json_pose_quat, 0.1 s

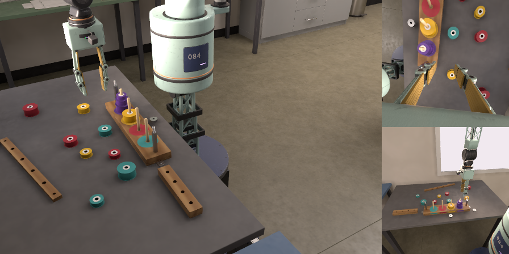R 217 -482 932, 1 1 -100, 1 -100 -1, 63. Base. Camera 1492 -730 1574, -74 38 -56, 46 89 -1
{"arm": {"position": [0.217, -0.482, 0.932], "rotation": [0.004, -1.000, -0.007, -0.003], "gripper": 0.063}, "base": [0.000, 0.000, 0.000]}

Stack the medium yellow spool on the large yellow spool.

{"arm": {"position": [0.181, -0.506, 0.898], "rotation": [-0.001, -1.000, -0.011, -0.001]}}
